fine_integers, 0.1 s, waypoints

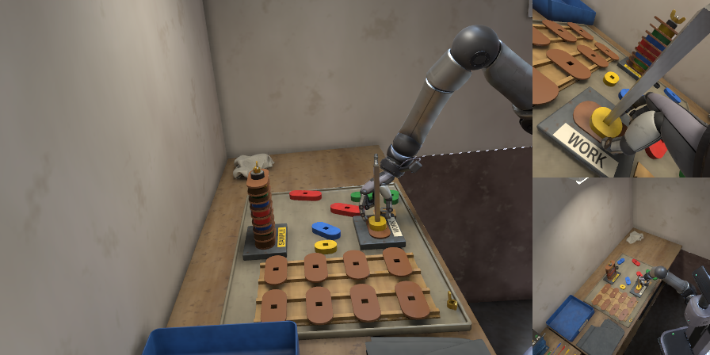R 365 -437 56, 19 22 -96, 71 -70 -3, 30, tips 12 10 104, 12 68 105, 5 38 53, -8 37 47. Base. Camera 1226 199 622, -58 -72 -38, -74 66 -11
36500,-43664,5620,-27525,-11404,-3932,3018,1189,995,10444,1238,6775,10528,536,3772,5293,-832,3653,4709,0,0,0

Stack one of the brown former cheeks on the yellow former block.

34494,-46513,9536,-27525,-11395,-3955,4161,1190,176,10443,1238,7601,10529,536,3661,5909,-831,3542,5124,-36,-20,7
